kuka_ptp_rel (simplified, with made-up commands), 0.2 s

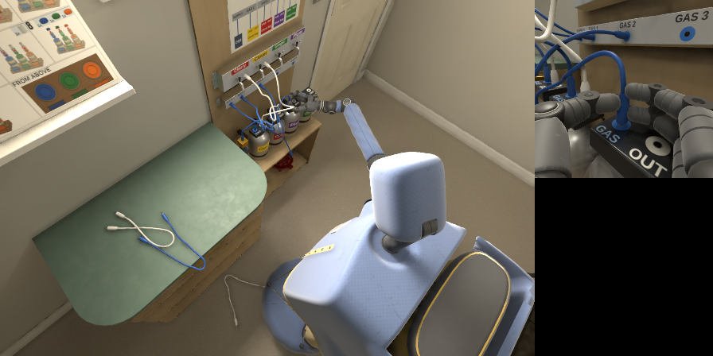R joints 15 40 16 64 -65 32 104, 855 -605 803, 75 65 7, 66 -76 1, 6, tips 0 -16 157, 15 10 161, -15 15 160. Torso joints 641. Base. Camera 151 317 1950, 32 -36 -88, -69 -72 5

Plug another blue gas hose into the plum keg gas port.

PTP_REL {A1 0.16, A2 0.02, A3 -0.39, A4 -0.69, A5 -0.02, A6 0.33, A7 -0.50}
GRIP(0.0)
